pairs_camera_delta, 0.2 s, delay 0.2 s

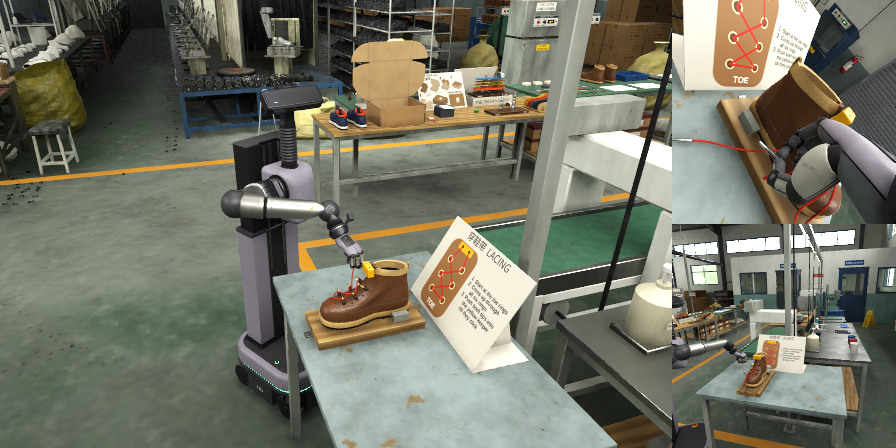R 63 140 1596, 9 87 48, 62 33 -71, 0, tips 15 32 91, 16 44 91, 6 37 57, -8 35 52. Base. Camera 968, -1 -90 -44

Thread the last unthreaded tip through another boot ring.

position x=-22 y=-16 z=-67 rotation rx=+1.6 ry=+32.3 rz=+14.1 thumb thumb_x=+1 thumb_y=+2 thumb_z=-1 index index_x=+0 index_y=-2 index_z=-1 middle middle_x=+0 middle_y=+0 middle_z=+0 ring ring_x=+0 ring_y=+0 ring_z=+0 | base forward=+0 left=+0 turn_left=+0.0
